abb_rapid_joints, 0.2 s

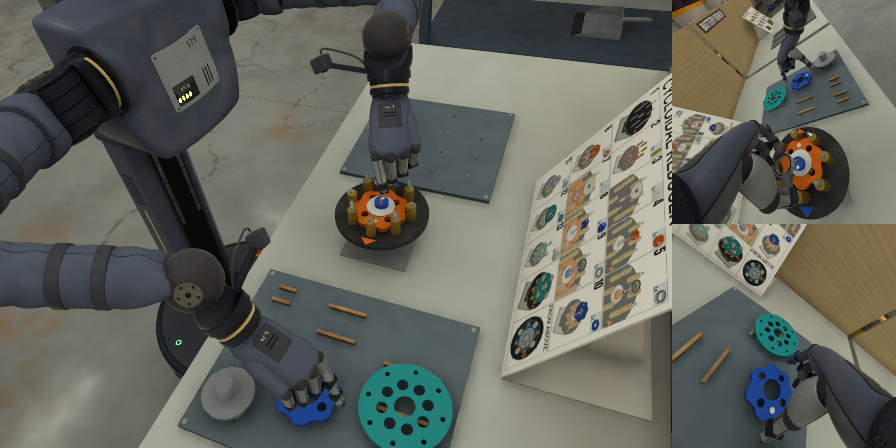R joints 111 67 -122 105 69 -46 44, 569 -348 46, 0 0 -100, 100 6 0, 69, tips 15 -11 124, 15 104 124, 6 44 74, -10 40 66, -22 39 60. L joints 89 29 -81 100 83 -63 13, 523 -17 123, -1 1 -100, -51 86 1, 17, tips 17 -24 107, 17 -68 108, 6 -45 65, -10 -42 58, -21 -41 53. Torso joints 641. Base. Camera 830 -571 707, -41 55 -73, 85 51 -9
T_ROB_R: MoveAbsJ [111.3,67.5,-122.0,105.0,69.2,-46.3,43.8], vmax, fine, tool0;
T_ROB_R: g_MoveTo 69.3;
T_ROB_R: Set_thumb [15.5,-10.6,123.5];
T_ROB_R: Set_index [15.0,104.0,124.3];
T_ROB_R: Set_middle [6.3,43.5,74.3];
T_ROB_R: Set_ring [-10.0,40.5,65.8];
T_ROB_R: Set_little [-21.5,38.9,59.6];
T_ROB_L: MoveAbsJ [89.3,28.5,-81.0,100.1,83.3,-63.0,13.5], vmax, fine, tool0;
T_ROB_L: g_MoveTo 17.3;
T_ROB_L: Set_thumb [16.8,-23.8,107.2];
T_ROB_L: Set_index [17.2,-67.7,108.3];
T_ROB_L: Set_middle [6.4,-44.6,65.4];
T_ROB_L: Set_ring [-9.6,-42.1,58.2];
T_ROB_L: Set_little [-21.1,-40.8,52.8];
Set_torso [641.0];
Set_base [0.0,0.0,0.0];

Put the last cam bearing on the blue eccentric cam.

T_ROB_R: MoveAbsJ [111.4,67.5,-122.0,105.1,69.3,-46.4,43.8], vmax, fine, tool0;
T_ROB_R: g_MoveTo 69.1;
T_ROB_R: Set_thumb [15.5,-9.9,124.2];
T_ROB_R: Set_index [14.9,103.5,124.0];
T_ROB_R: Set_middle [6.3,43.5,74.4];
T_ROB_R: Set_ring [-10.1,40.6,65.8];
T_ROB_R: Set_little [-21.3,38.9,59.7];
T_ROB_L: MoveAbsJ [87.5,27.6,-82.6,100.8,79.2,-60.6,16.4], vmax, fine, tool0;
T_ROB_L: g_MoveTo 2.0;
T_ROB_L: Set_thumb [16.7,-26.8,105.9];
T_ROB_L: Set_index [17.3,-62.7,106.9];
T_ROB_L: Set_middle [6.4,-44.6,65.3];
T_ROB_L: Set_ring [-9.7,-42.3,58.1];
T_ROB_L: Set_little [-20.8,-40.9,52.7];
Set_base [0.1,0.0,0.0];
